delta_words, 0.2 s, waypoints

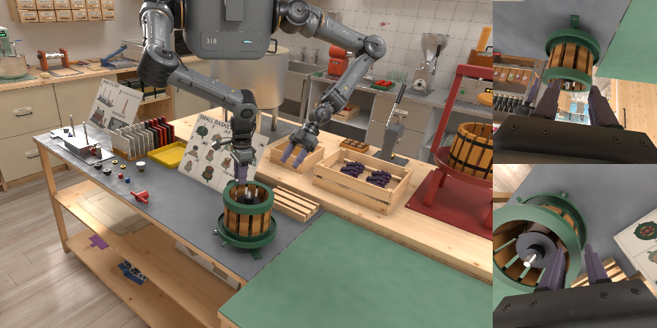R 11 611 1059, 2 100 -4, -36 4 93, 33. L 190 560 1108, -52 71 -48, 69 1 -73, 46. Base. Camera 817, 3 46 89, 100 -5 0

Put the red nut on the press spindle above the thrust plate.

R left 24 up 13 away 9 ccw 3 open 19 L right 0 B500500500
